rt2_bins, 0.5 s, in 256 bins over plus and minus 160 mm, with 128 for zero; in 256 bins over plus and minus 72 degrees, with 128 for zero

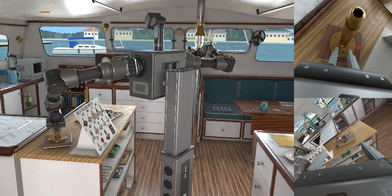R 263 -563 497, 81 43 -39, 31 -89 -33, 110. L 546 412 101, 50 -35 -79, -58 -82 0, 28. Camera -902 1335 707, 60 -77 -23, -79 -62 1

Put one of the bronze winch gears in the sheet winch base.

0 128 127 128 128 128 128 0 129 127 117 128 128 128 216
